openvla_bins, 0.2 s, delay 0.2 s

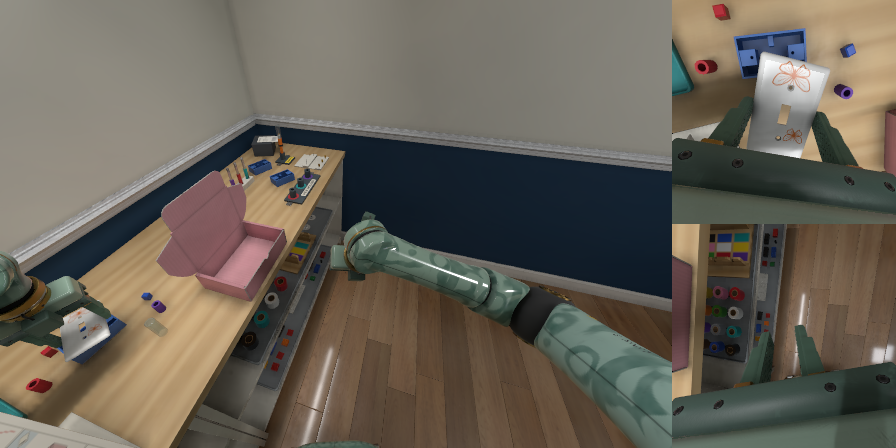R 32 109 576, -13 33 93, 99 6 11, 26. L -530 212 465, -9 66 75, 69 -50 53, 69. Base. Head -2 43. Camera 593, 0 -73 -68

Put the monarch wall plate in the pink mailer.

128 128 128 128 128 128 61 169 124 130 128 155 154 142 128 128 128 128 128
